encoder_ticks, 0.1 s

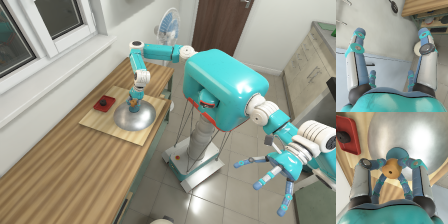R joints 75 61 -64 120 74 -99 -20, 444 -258 122, 24 -21 -95, -2 97 -22, 37, tips 0 -26 123, 25 0 123, 0 25 123, -26 0 122. L joints 0 83 53 129 -97 86 -61, 383 460 380, 84 -1 -54, -4 -100 -5, 126, tips 0 73 123, 73 0 123, 0 -73 123, -73 0 123. Torso joints 390. Base. Camera 695 430 847, -40 -53 -75, -83 55 6
2902,2745,1314,3416,2887,923,1819,37,0,-26,123,25,0,123,0,25,123,-26,0,122,2045,2996,2649,3511,949,3026,1359,126,0,73,123,73,0,123,0,-73,123,-73,0,123,390,0,0,2048

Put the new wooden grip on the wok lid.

2888,2738,1304,3415,2867,933,1823,22,0,-19,120,13,0,118,0,13,118,-15,0,119,2045,2996,2650,3510,949,3026,1359,126,0,73,123,73,0,123,0,-73,123,-73,0,123,390,0,0,2048
